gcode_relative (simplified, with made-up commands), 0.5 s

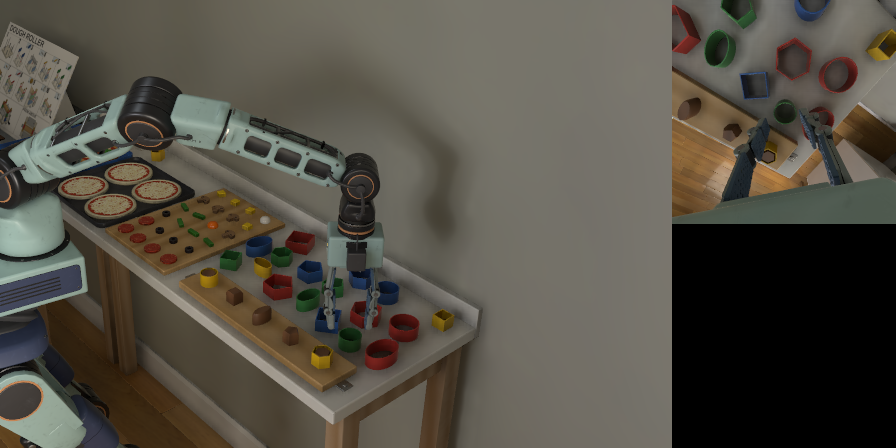R 456 -467 68, 0 1 -100, 85 -53 0, 54. Base. Camera -334 -1490 968, 52 71 -48, 82 -57 5

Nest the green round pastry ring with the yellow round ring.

G91 G1 X4.4 Y2.0 Z-2.0 A0.1 B0.1 C1.9 S54.3
